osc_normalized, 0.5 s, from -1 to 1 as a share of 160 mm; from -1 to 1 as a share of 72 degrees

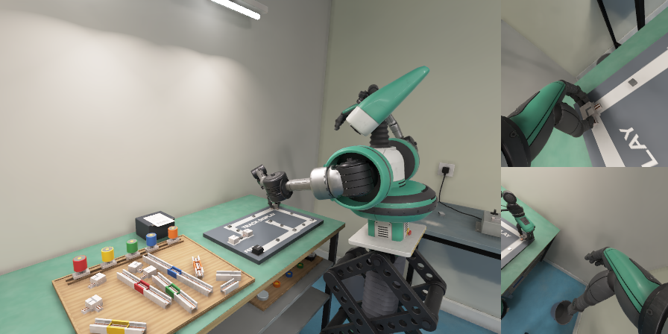R 327 -400 1267, 0 0 -100, 100 0 0, 96, tips 15 -12 123, 21 106 124, 4 106 125, -13 107 122, -28 104 102. L 560 -97 857, -1 -1 -100, 6 100 -1, 28, tips 17 -27 123, 24 -71 126, 7 -70 125, -10 -43 56, -22 -42 51. Base. Camera -229 1015 1351, 64 -74 -21, -75 -66 3

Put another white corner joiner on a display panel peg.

[0.000, 0.000, 0.000, 0.000, 0.000, 0.000, -1.00, 0.000, 0.000, 0.000, 0.000, 0.000, 0.000, 0.000, 0.000, 0.000, 0.000, 0.000, 0.000, 0.000, 0.000, 0.000, -0.001, 0.000, 0.006, 0.000, 0.000, 0.000, -0.03, -0.017, 0.057, 0.006, 0.000, -0.013, -0.002, -0.006, -0.013, -0.002, 0.001, 0.011, 0.032, 0.000, 0.006, 0.032, 0.000, 0.000, 0.000]
